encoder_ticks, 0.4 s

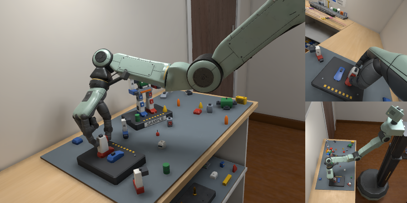R joints -17 41 61 38 -98 -59, 623 305 92, -23 0 -97, 5 100 -2, 17, tips 21 30 148, 21 77 150, 9 54 76, -13 52 68. Torso joints 665. Base. Camera 34 723 476, 60 -71 -36, -78 -62 -8
1858,2516,2741,2485,933,1379,17,21,30,148,21,77,150,9,54,76,-13,52,68,665,0,0,2048

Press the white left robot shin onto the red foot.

1858,2511,2760,2487,920,1389,2,22,54,141,25,55,143,9,53,76,-13,52,68,664,0,0,2048
